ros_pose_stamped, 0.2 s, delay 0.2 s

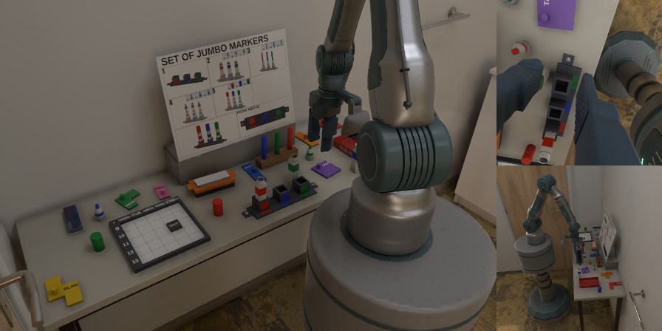R 352 -234 149, 0 1 -100, -97 24 0, 40. Base. Camera -233 610 784, 60 -56 -57, -70 -72 -2
pose: {position: {x: 0.3524, y: -0.2340, z: 0.1491}, orientation: {x: -0.617, y: 0.787, z: 0.001, w: 0.004}}
gripper: {position: 0.0403}
base: {forward: 0.0000, left: 0.0000, turn_left: 0.000}

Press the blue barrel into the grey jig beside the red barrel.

pose: {position: {x: 0.3255, y: -0.3402, z: 0.1481}, orientation: {x: -0.607, y: 0.795, z: -0.002, w: -0.003}}
base: {forward: 0.0000, left: -0.0001, turn_left: 0.000}
